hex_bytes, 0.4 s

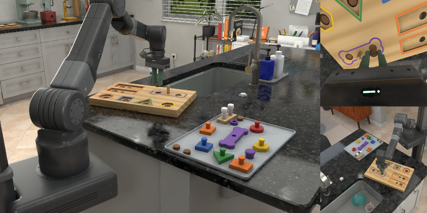R -14 448 1506, 0 100 0, -77 0 63, 23. Base. Camera 531, 0 35 94, 100 1 0

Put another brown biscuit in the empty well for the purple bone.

8027FC92F800800800D3F800800800
